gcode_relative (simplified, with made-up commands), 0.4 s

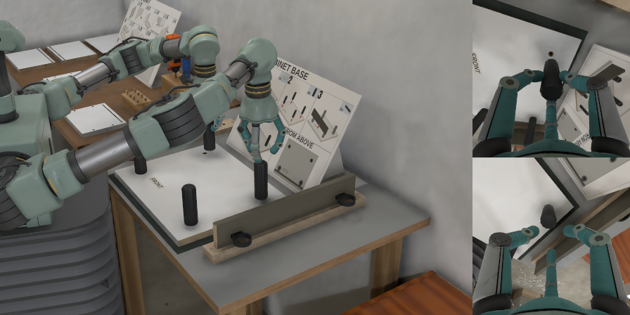R 600 -30 165, 4 1 -100, 56 -83 1, 46, tips 0 -31 147, 27 15 147, -27 16 147. L 517 254 118, 0 -1 -100, 43 90 -1, 28, tips 0 23 146, 19 -10 146, -18 -10 145. Base. Camera 286 -1339 858, 17 87 -47, 98 -20 -3

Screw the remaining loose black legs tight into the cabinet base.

T1 G91 G1 X2.5 Y6.0 Z-8.6 A-0.4 B0.8 C0.1 S45.6
T2 G91 G1 X-0.3 Y-1.0 Z0.4 A0.0 B0.0 C0.0 S12.4
